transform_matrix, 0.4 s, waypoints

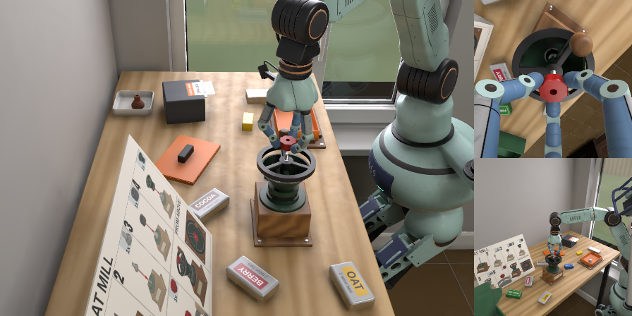R 430 271 219, 0 0 -100, -99 14 0, 26, tips 0 -21 146, 19 11 146, -18 11 146. Base. Camera 725 1061 792, -19 -78 -59, -98 22 3
matrix: -0.137 -0.991 -0.003 0.430 -0.991 0.137 0.000 0.271 0.001 0.003 -1.000 0.219; gripper: 0.026; thumb: 0.000 -0.021 0.146; index: 0.019 0.011 0.146; middle: -0.018 0.011 0.146
base: 0.000 0.000 0.000

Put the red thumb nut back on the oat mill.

matrix: -0.138 -0.990 -0.003 0.429 -0.990 0.138 0.000 0.271 0.000 0.003 -1.000 0.206; gripper: 0.012; thumb: 0.000 -0.009 0.141; index: 0.003 0.002 0.138; middle: -0.003 0.004 0.139
